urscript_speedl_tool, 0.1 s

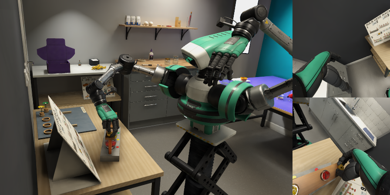R -138 513 981, 0 100 0, 73 0 -69, 13, tips 18 33 124, 24 58 124, 5 65 126, -11 42 56, -22 41 51. L 241 170 722, 0 100 0, 79 0 62, 96, tips 15 12 123, 21 -106 124, 4 -106 125, -13 -107 122, -28 -104 102. Base. Camera 656, 2 32 95, 100 -5 0

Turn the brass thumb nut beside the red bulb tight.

speedl(in_tool([0.000, 0.000, 0.000, 0.00, 0.00, 0.00]), a=5) # right
rq_move(255) # right
set_thumb([0.001, -0.100, 0.040]) # right
set_index([0.019, 0.038, 0.010]) # right
set_middle([-0.004, 0.089, 0.040]) # right
set_ring([0.000, 0.000, 0.000]) # right
set_little([0.000, 0.000, 0.000]) # right
speedl(in_tool([0.000, 0.000, 0.000, 0.00, 0.00, 0.00]), a=5) # left
rq_move(0) # left
set_thumb([0.000, 0.000, 0.000]) # left
set_index([0.000, 0.000, 0.000]) # left
set_middle([0.000, 0.000, 0.000]) # left
set_ring([0.000, 0.000, 0.000]) # left
set_little([0.000, 0.000, 0.000]) # left
set_base([0.000, 0.000, 0.00])
